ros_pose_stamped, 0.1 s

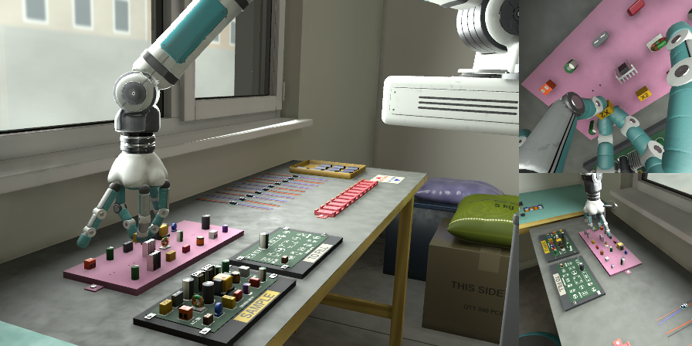R 499 461 59, 0 0 -100, -97 -22 0, 7, tips 0 -11 146, 96 -31 142, 6 10 147, -7 10 146, -100 -33 140. Camera -272 999 348, 66 -73 -18, -74 -67 3
pose: {position: {x: 0.4990, y: 0.4608, z: 0.0594}, orientation: {x: -0.782, y: 0.623, z: -0.001, w: 0.001}}
gripper: {position: 0.0072}
thumb: {thumb_x: 0.0000, thumb_y: -0.0111, thumb_z: 0.1463}
index: {index_x: 0.0963, index_y: -0.0314, index_z: 0.1416}
middle: {middle_x: 0.0064, middle_y: 0.0096, middle_z: 0.1466}
ring: {ring_x: -0.0071, ring_y: 0.0098, ring_z: 0.1464}
little: {little_x: -0.1005, little_y: -0.0327, little_z: 0.1396}

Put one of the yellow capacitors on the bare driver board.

pose: {position: {x: 0.4725, y: 0.4199, z: 0.0620}, orientation: {x: -0.703, y: 0.712, z: -0.001, w: -0.001}}
gripper: {position: 0.0000}
thumb: {thumb_x: 0.0000, thumb_y: 0.0016, thumb_z: 0.1383}
index: {index_x: 0.0912, index_y: -0.0296, index_z: 0.1440}
middle: {middle_x: -0.0001, middle_y: -0.0003, middle_z: 0.1400}
ring: {ring_x: -0.0006, ring_y: 0.0004, ring_z: 0.1401}
little: {little_x: -0.0993, little_y: -0.0327, little_z: 0.1407}
